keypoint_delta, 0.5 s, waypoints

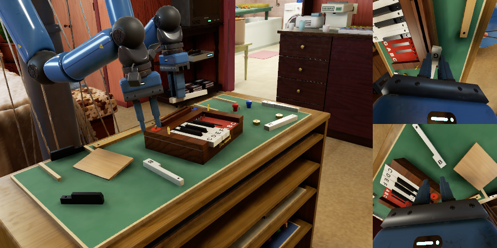R -105 307 758, 14 99 -5, -96 12 -25, 27. L -39 297 969, 8 99 -12, -57 15 81, 20. Base. Camera 423, -2 38 92, 100 5 0

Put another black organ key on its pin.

R354501506495500466501501530 L525500472532497485474505512 B500500500
